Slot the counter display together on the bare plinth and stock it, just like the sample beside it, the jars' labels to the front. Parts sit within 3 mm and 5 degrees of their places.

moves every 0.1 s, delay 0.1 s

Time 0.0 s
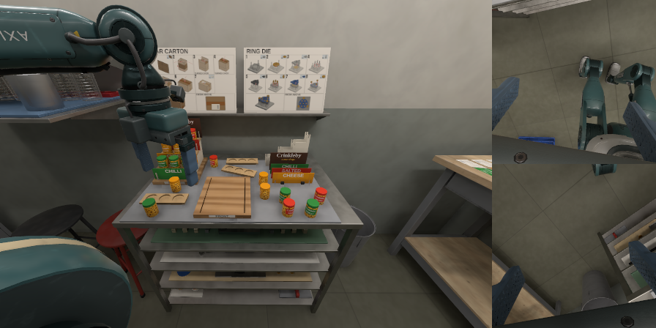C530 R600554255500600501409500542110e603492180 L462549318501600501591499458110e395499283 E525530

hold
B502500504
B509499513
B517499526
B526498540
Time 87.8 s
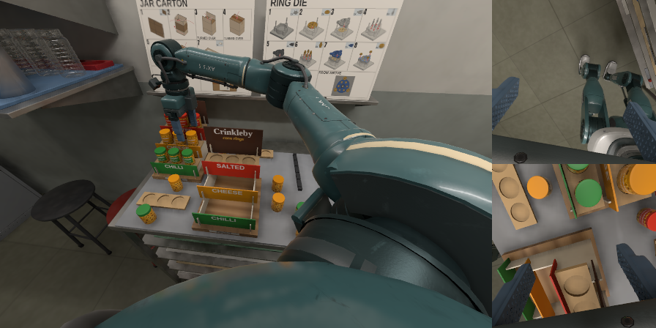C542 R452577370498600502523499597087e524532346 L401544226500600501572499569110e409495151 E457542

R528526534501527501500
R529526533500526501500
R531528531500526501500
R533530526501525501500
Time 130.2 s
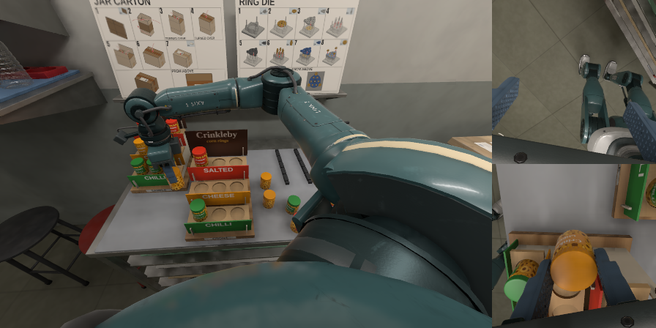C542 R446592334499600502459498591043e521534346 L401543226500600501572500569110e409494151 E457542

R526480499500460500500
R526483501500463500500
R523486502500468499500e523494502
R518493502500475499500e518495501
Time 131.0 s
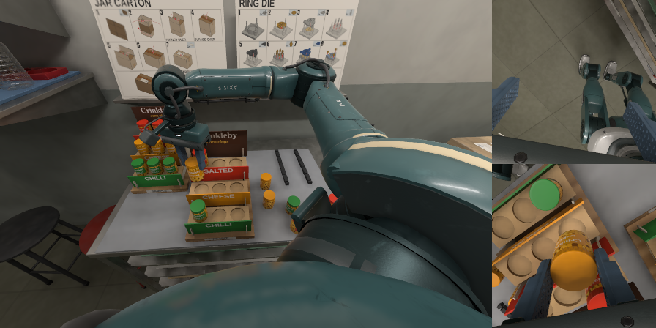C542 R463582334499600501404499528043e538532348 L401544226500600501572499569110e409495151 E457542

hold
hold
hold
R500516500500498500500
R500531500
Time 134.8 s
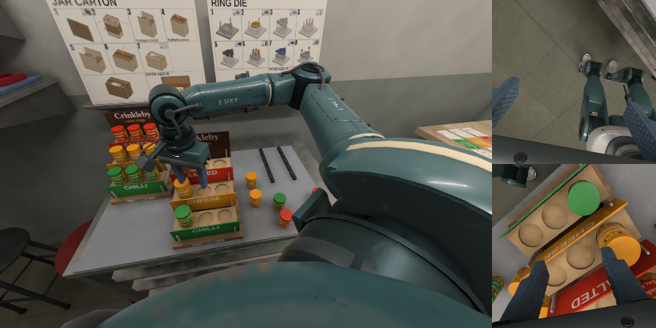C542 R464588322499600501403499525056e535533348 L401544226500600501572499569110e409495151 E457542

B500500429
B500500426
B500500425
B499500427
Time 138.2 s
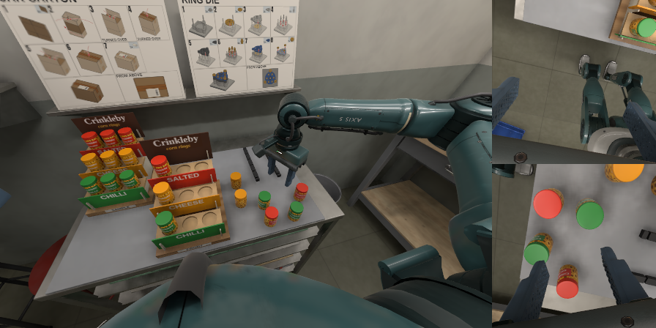C543 R528598335500600501432499573056e600539311 L412544273500600501596499527110e383494203 E485543

R543530518500506500500
R538526516500506499500
R530521513501504499500
R521514509501503500500e507499493
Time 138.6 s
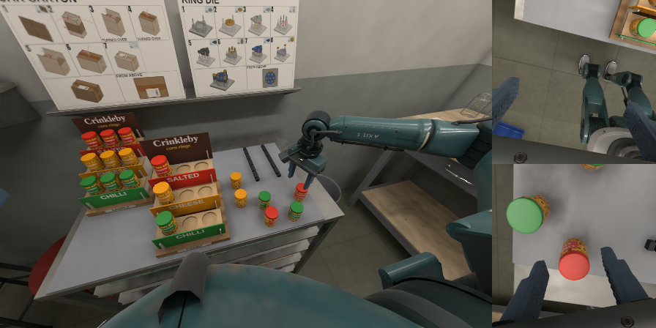C543 R546611343500600500439500579056e609544303 L412544273500600501596499526110e383494203 E485543

R510507504e503497497
hold
R500500500
hold
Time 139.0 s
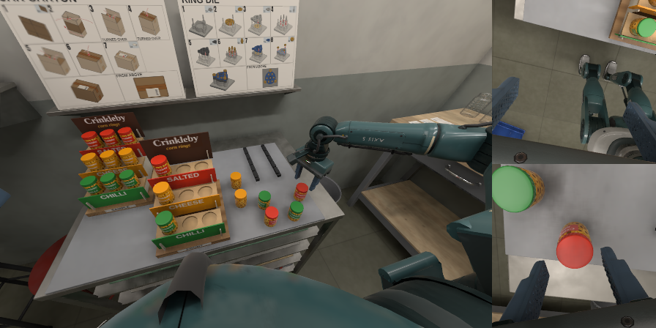C543 R552615345500600501441499580056e611543301 L412543273500600501596500526110e383494203 E485543

hold
R499512500500499500500
R499524501500498500500
R500524501
R500518500
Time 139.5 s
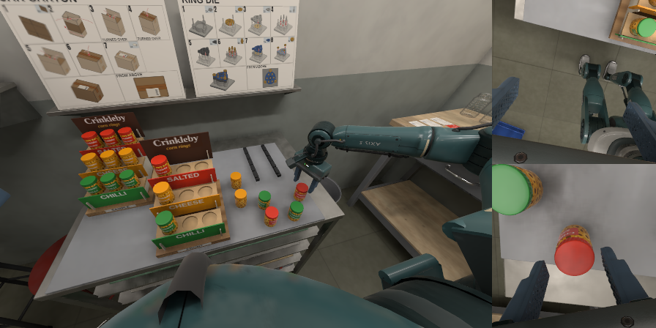C543 R552620346500600501439499580056e610545301 L412543273500600501596500526110e383494204 E485543

R500510499
hold
hold
R500500500500500500484
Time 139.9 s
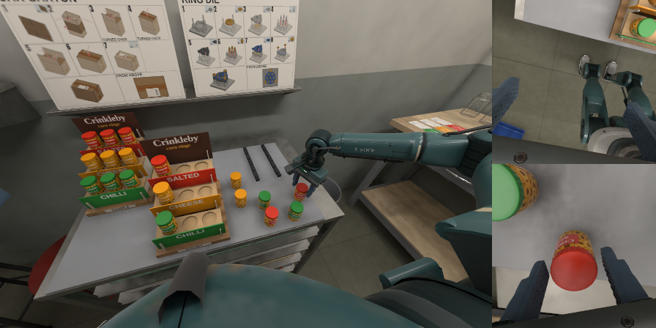C543 R552625345500600501439499579056e610547302 L412543273500600501596500526110e383494203 E485543

hold
hold
hold
R500498500
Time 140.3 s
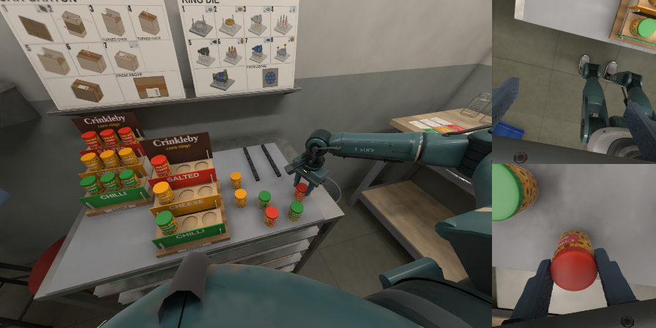C543 R552625345500600501439499579043e610547302 L412543273500600501596500526110e383494203 E485543

R496489500500499500496
R490479500
R477472500500497500500
R463469500500495500500
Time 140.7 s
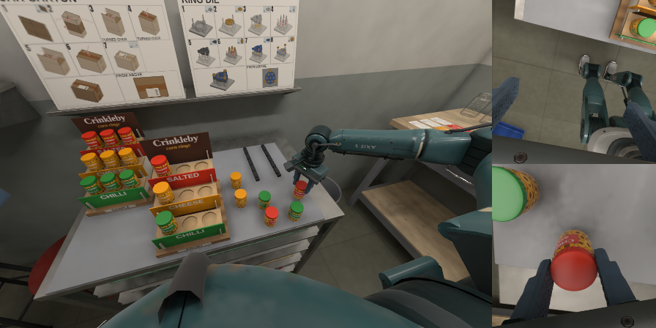C543 R550621345500600501438499579043e609545302 L412543273500600501596500527110e383494203 E485543

R454468500500494500500
R450469499500493500500
R449470499500493500500
R449471500500493500500e461486523 Le500499500
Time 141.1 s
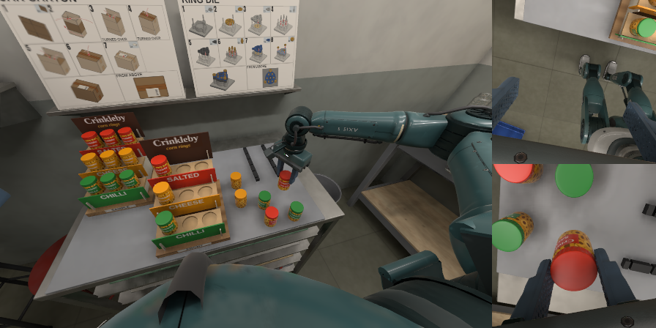C543 R531607345500600502432499573043e599542311 L412543273500600501596500526110e383494203 E485543

R448471500500493500500
R449471499500493500500
R449471499500493500500
R449471500500492501500
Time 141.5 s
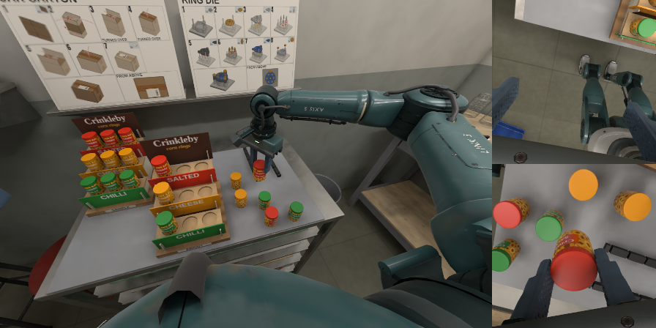C543 R508594345500600501424499565043e580536321 L412544273500600501596500526110e383494203 E485543

R448471499500492501500
R448473499500493500500
R447475499500493500500
R446477498500493500500
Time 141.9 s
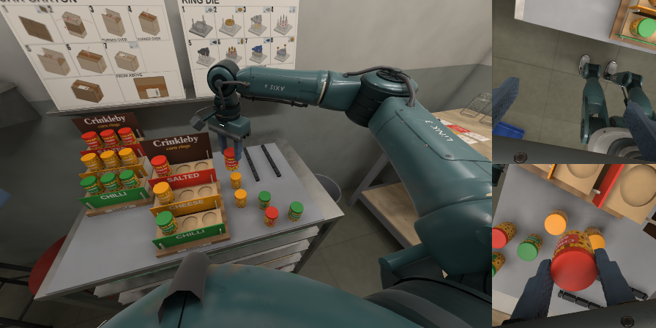C543 R485581344500600501417500556043e558531325 L412544273500600501596500526110e383494203 E485543

R445480498501493501500
R446483498501493501500
R452487498500494500500
R461492500500495500500
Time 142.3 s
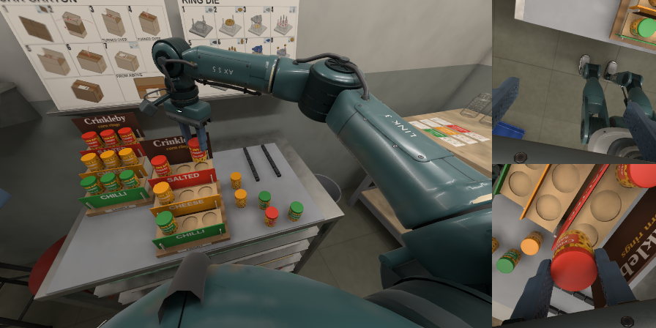C543 R461572343500600501412500547043e533527321 L412544273500600501596500526110e383494203 E485543

R473498501501496501500
R484503501
R494504502
R499502501
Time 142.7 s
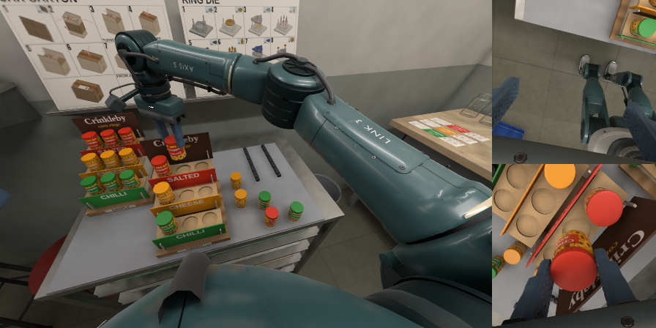C543 R448571343500600501409500542043e518526315 L412544273500600501596500526110e383494204 E485543

hold
hold
R501516501
R501531501500500499500
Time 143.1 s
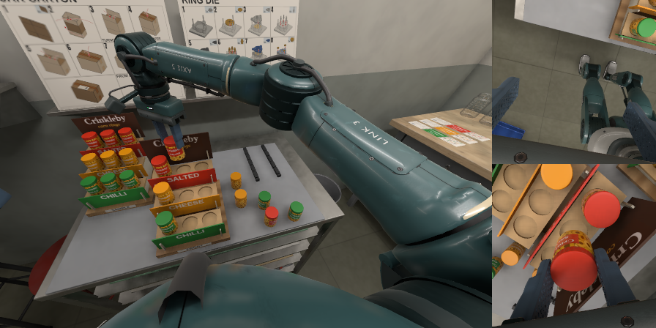C543 R448571343500600502409499542043e517526314 L412544273500600501596500526110e383494203 E485543

R501532501
R500526500
R500519500
R500512500
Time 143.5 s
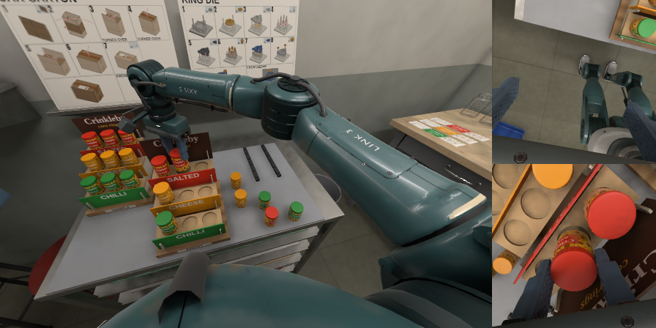C543 R448584343501600501409500542043e518533316 L412544273500600501596500526110e383494203 E485543

R500506500
hold
hold
R500501500500500500510
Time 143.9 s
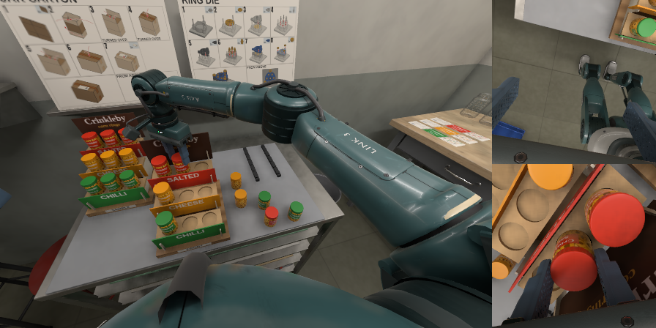C543 R448587343500600502409500542043e519534316 L412544273500600501596500527110e383494204 E485543

R500501500500500500508
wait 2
R500499500
hold
R500493500
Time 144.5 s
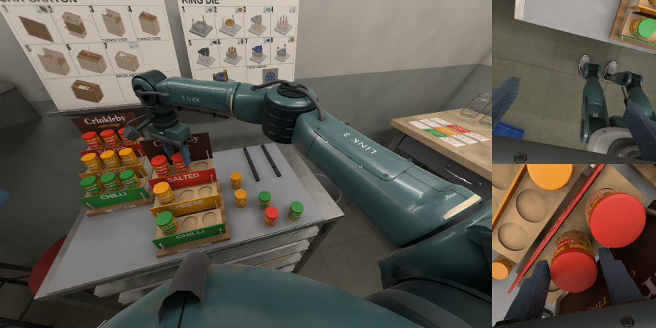C543 R448587343500600502409500542051e519535316 L412544273500600501596500526110e383494203 E485543

R500482500
R503477498500502500500
R508480495500505500500
R518485496500513500500
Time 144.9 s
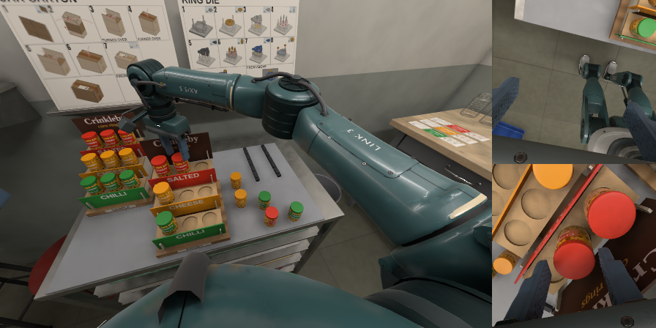C543 R449581343500600502410500543051e519531316 L412544273500600501596500527110e383494203 E485543

R529490499500523500500
R536494502500530500500
R538499505500533500500e540493510
R538504507500534500500
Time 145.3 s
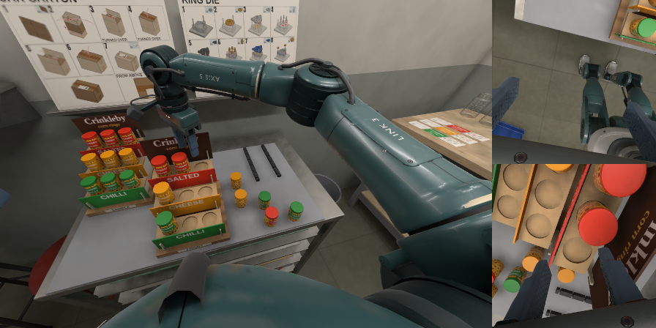C543 R460576342500600502427499569051e532528321 L412544273500600501596499526110e383494203 E485543

R536509506500535500500
R531517509499535500500
R525525515499534500500
R519530519499533500500
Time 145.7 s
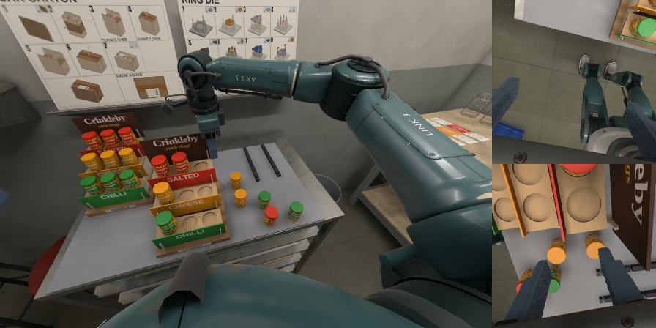C543 R476580346500600502472498596051e548528324 L412544273500600501596499526110e383494204 E485543

R515534520499532500500
R513537519500530500500
R513540517500530500500
R512540514500528500500
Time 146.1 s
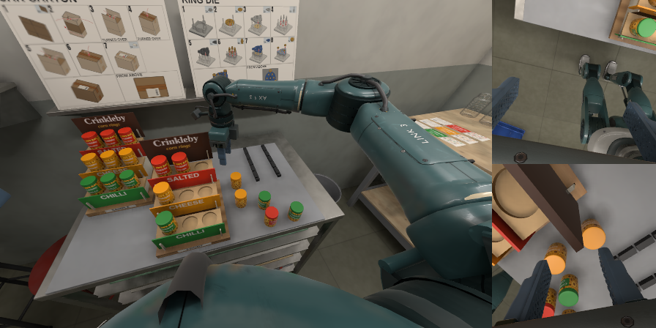C543 R483595354500600500521500598051e553535325 L412544273500600501596499527110e383494203 E485543

R511538509501524499500
R509533506501519499500
R507525504501514500500
R504515502501509500500
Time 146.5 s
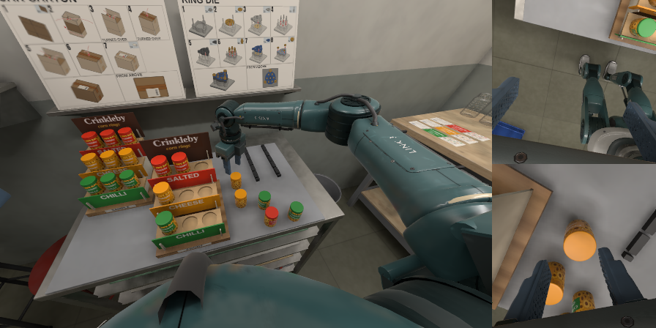C543 R488612359501600500555499583051e554543325 L412544273500600501596500526110e383494203 E485543

R502506500
hold
hold
R500512501500500501505
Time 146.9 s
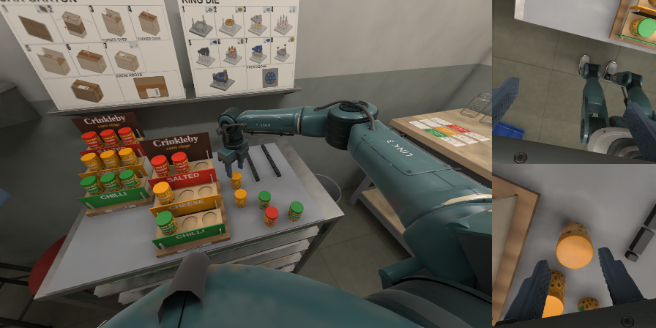C543 R489616359501600501562499579051e555545325 L412544273500600501596500526110e383494203 E485543

R500523501
R500524500
R500517500
R500509500
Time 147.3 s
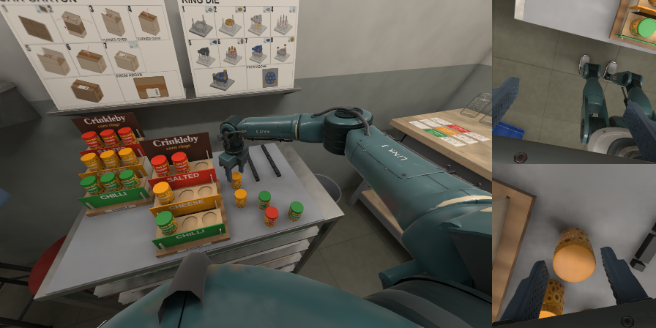C543 R489623359500600501562500579056e554549325 L412544273500600501596500526110e383494203 E485543

hold
hold
R500500499500500500484
hold
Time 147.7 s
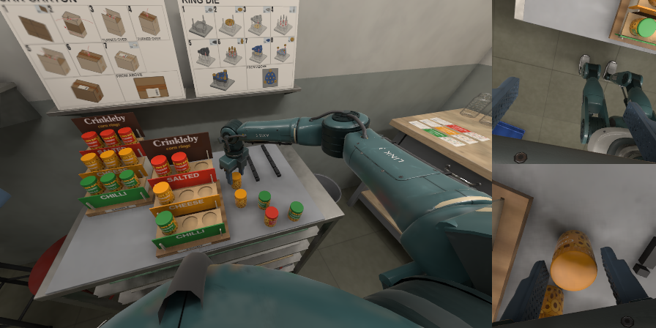C543 R489625359500600501562500579056e554551325 L412544273500600501596500526110e383494203 E485543

R500500500
hold
R500497500
R499485500500497500500
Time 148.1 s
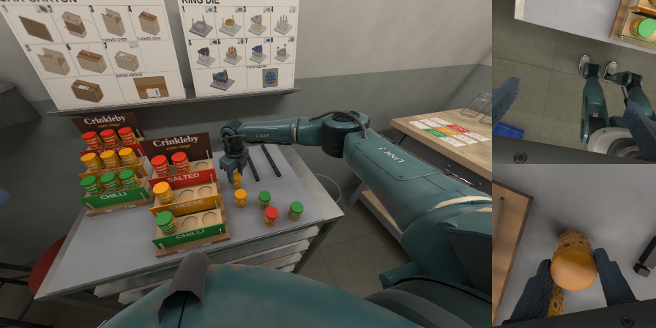C543 R489625359500600501562499579043e554551325 L412544273500600501596500527110e383494203 E485543

R498470500500494500496
R496459499500487500500
R493455497499480500500
R490454494499476500500
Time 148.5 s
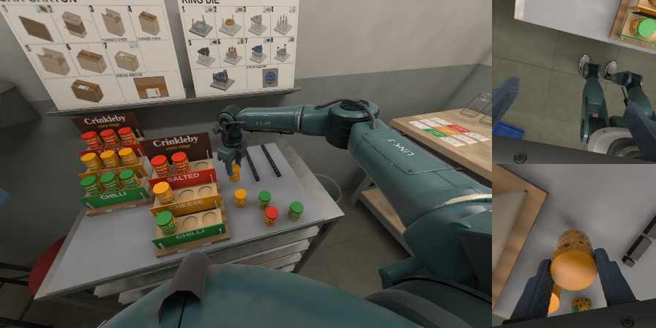C543 R488611359500600501549499587043e555545325 L412544273500600501596500527110e383494203 E485543

R489456492500474500500
R489458489500472500500
R490460487500471500500
R488462484500470500500
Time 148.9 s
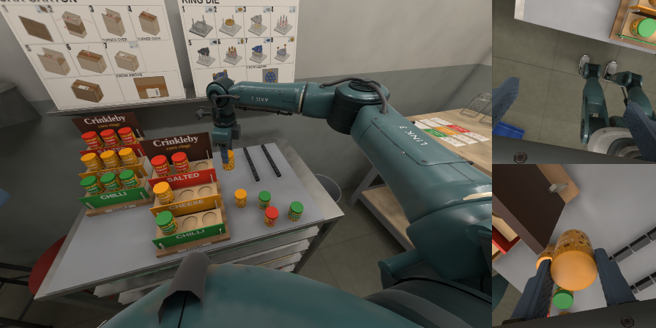C543 R483592355500600501510499599043e553536325 L412544273500600501596500526110e383494203 E485543

R486466482501470499500
R482473479500470499500
R477482476500469500500
R472491474499469500500
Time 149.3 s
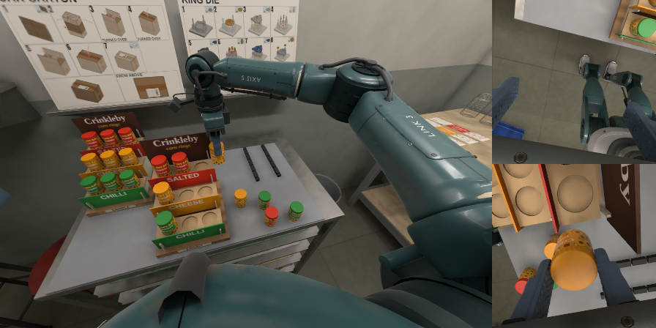C543 R476578346500600502464499593043e549528324 L412544273500600501596500526110e383494204 E485543

R469497473499470500500e475497496
R468501472500470501500e474499496
R469504473500471501500e474501495
R472506476500475500500
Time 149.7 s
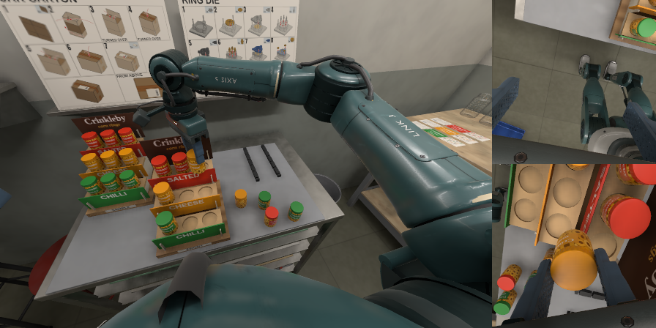C543 R463577334500600501426499567043e539527323 L412544273500600501596500526110e383494203 E485543

R476507480500479500500
R483509486500485500500
R490510492499491500500
R496507496
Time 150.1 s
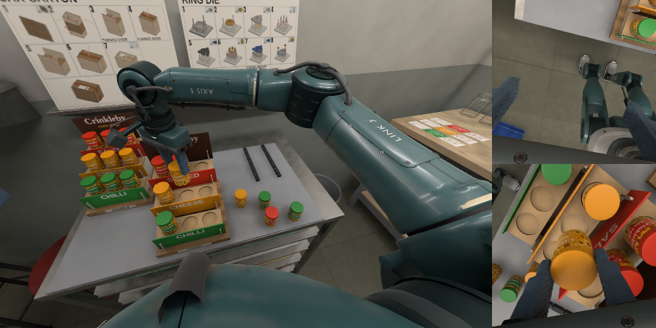C543 R453581326500600501410500543043e529529320 L412544273500600501596500526110e383494204 E485543

R499503499500499501500
hold
hold
hold
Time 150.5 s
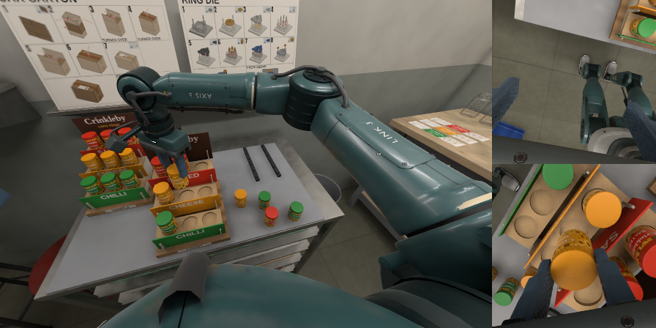C543 R453582325499600501409499541043e529530320 L412544273500600501596500527110e383494203 E485543

R501515501
R501530501500500499500
R501532501
R500526500
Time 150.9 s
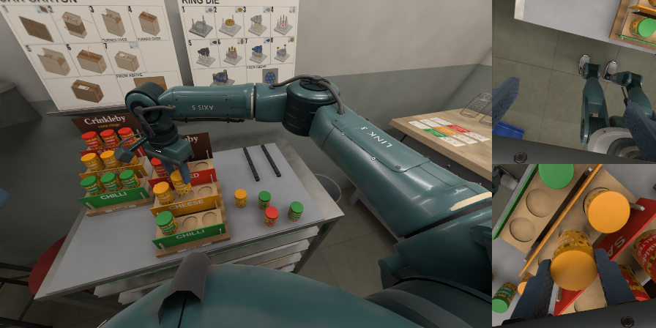C543 R453590326500600500409500541043e529533321 L412544273500600501596500526110e383494203 E485543

R500519500
R500512500
R500506500
hold
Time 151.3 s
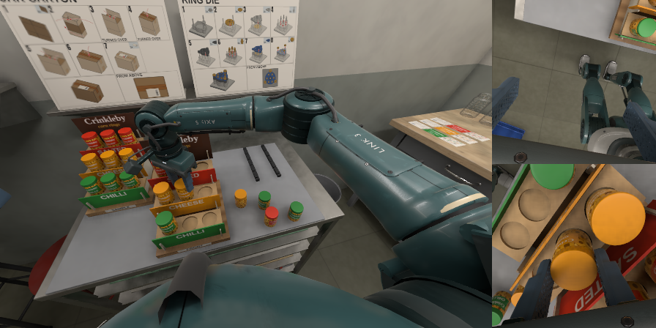C543 R453598326500600500409500541043e528538321 L412544273500600501596500526110e383494203 E485543

hold
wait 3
R500499500501500500510
R500499500501500500508
R500500500
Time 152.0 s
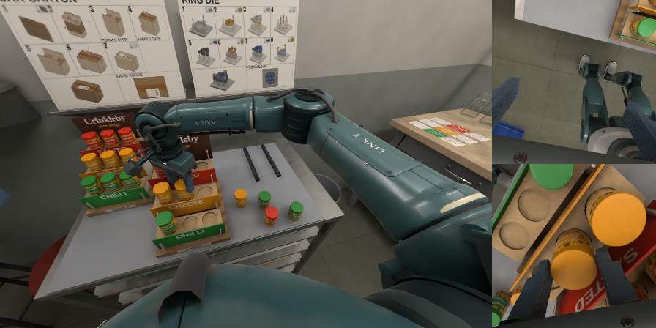C543 R453598326500600501409499541050e528538321 L412544273500600501596500526110e383494203 E485543

hold
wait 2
R500494500
R500484500499500500500
R504479500499501500500
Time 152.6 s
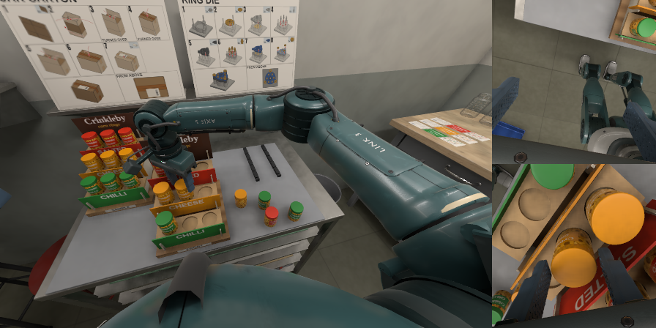C543 R453596326500600501409500541051e528537321 L412544273500600501596500526110e383494203 E485543

R511482501500502500500
R523488500500505500500
R538495500500508500500
R549503500500510500500
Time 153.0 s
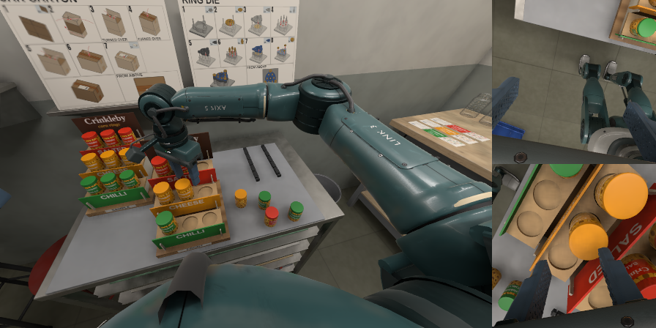C543 R461589326500600501411499546051e534533322 L412544273500600501596499526110e384494203 E485543

R554510499500511500500
R555516498500511500500
R555519498500511499500
R555519499500511499500
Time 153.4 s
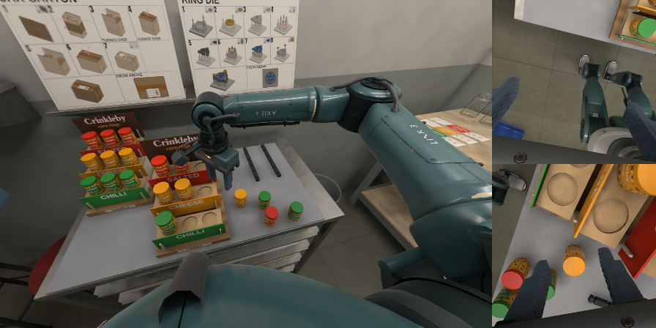C543 R484594325499600501420498560051e557535325 L412544273500600501596499526110e383494203 E485543

R554519499500511500500e551507490
R554520498499511500500e550507486
R554520498499511499500e550507481 Le500501500
R554520499500511499500e548507478
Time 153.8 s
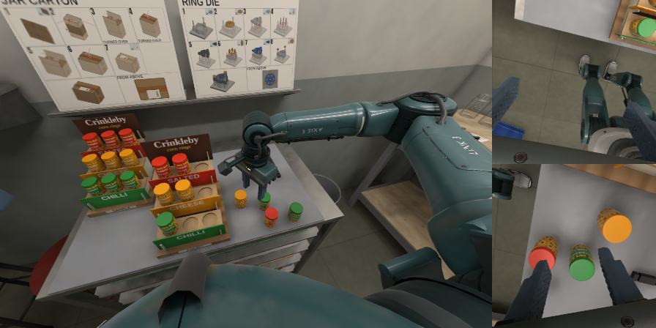C543 R508604325499600501432499573051e581539321 L412545273500600501596500526110e383495203 E485543

R554519499500511500500
R551518498500511500500
R547518498500510499500
R539514499500508499500
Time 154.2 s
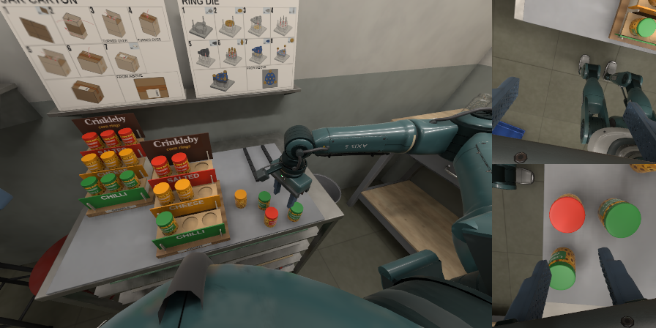C543 R531612324499600501445499583051e602542309 L412544273500600501596500526110e383495204 E485543

R529510500500506500500
R518507499500503500500
hold
R501500500
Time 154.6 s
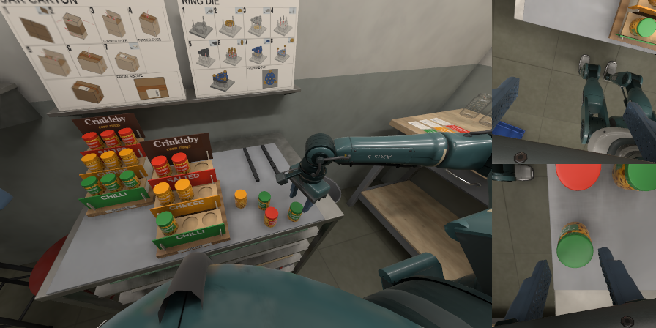C543 R542616324499600501451499587051e612544299 L412544273500600501596499526110e383495204 E485543

hold
hold
R499512501500500500505
R499524502
R499524501
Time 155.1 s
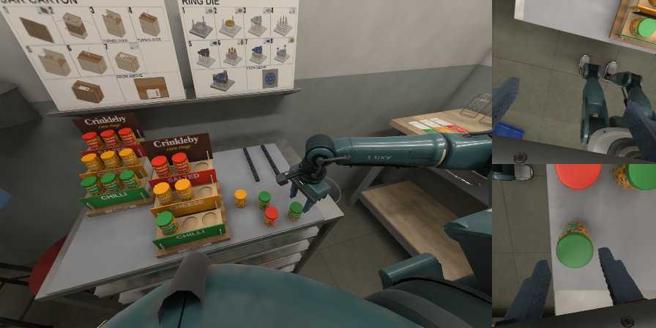C543 R542618324499600501451499587055e612544300 L412544273500600501596500526110e383495204 E485543

R500518500
R500510500
hold
hold
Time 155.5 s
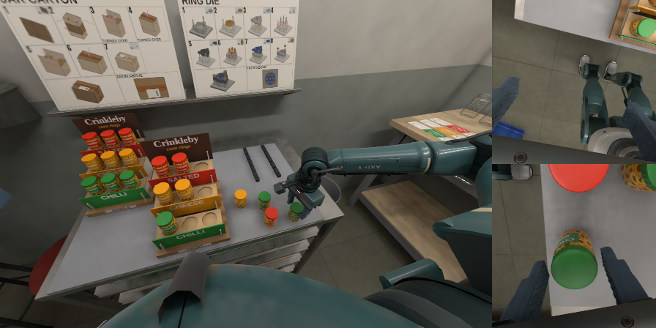C543 R542626325499600501451499587056e611547301 L412544273500600501596500526110e383495204 E485543

hold
R500499500500500500484
hold
R500500500
hold
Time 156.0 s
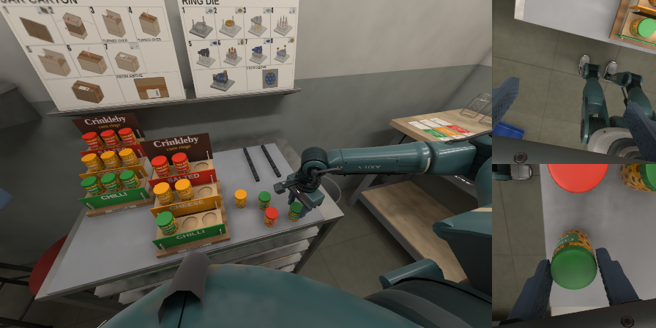C543 R542626325499600501451499587044e611547301 L412544273500600501596500526110e383495204 E485543

R498491500
R495476499500498500496
R487463498500495499500e495485507
R474456496500492499500
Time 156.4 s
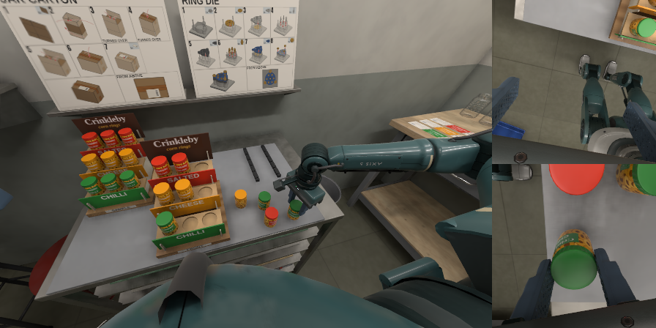C543 R541621324499600501450499587043e611546301 L412544273500600501596500526110e383495203 E485543

R462460494500490499500
R452471491500489500500
R446480490499488501500
R443485490499488501500e450489529
